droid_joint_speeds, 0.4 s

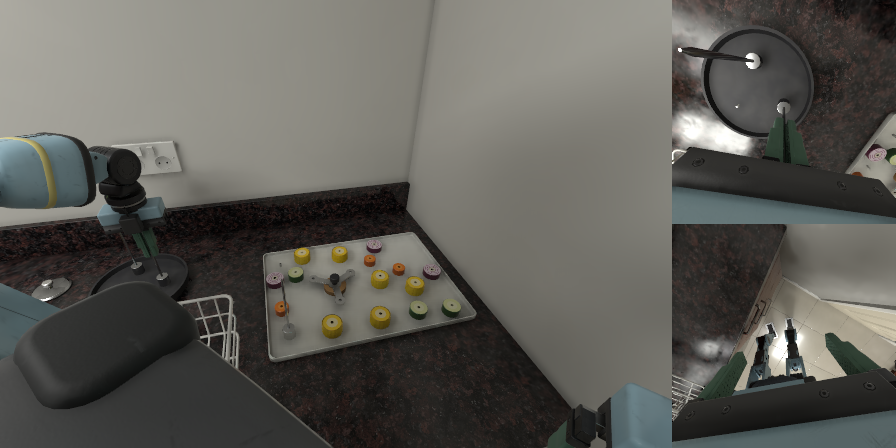R joints 160 14 -139 133 135 -42 71, 275 -111 220, 4 0 -100, 0 -100 0, 110. L joints 27 102 -42 80 106 -73 -146, 273 706 119, 0 0 -100, 81 -59 0, 4. Torso joints 522. Base. Head 35 34. Camera 77 51 554, 68 47 -56, 57 -82 0

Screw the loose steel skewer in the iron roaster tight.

[0.00, 0.00, 0.00, 0.00, 0.00, 0.00, 0.00, 0.00, -0.01, 0.00, 0.01, 0.00, -0.01, 0.00, 0.06, 0.86, 0.000, 0.000, 0.000, 0.000, 0.00, 0.00]
